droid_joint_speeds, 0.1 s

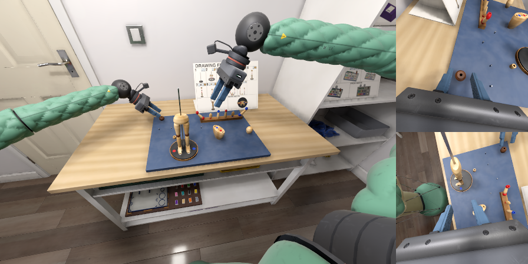R joints 121 67 -100 132 -62 73 -19, 548 -215 259, 5 40 -92, 99 -13 0, 44. L joints 85 36 -87 91 -60 59 -53, 837 -4 67, -9 -70 -71, -99 14 0, 42. Torso joints 457. Camera 143 -27 485, 73 -22 -65, -29 -96 0

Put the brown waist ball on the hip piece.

[0.00, 0.00, 0.00, 0.00, 0.00, 0.00, 0.00, 0.60, -0.02, -0.01, -0.01, 0.00, -0.02, -0.02, 0.00, 0.62, -0.001]
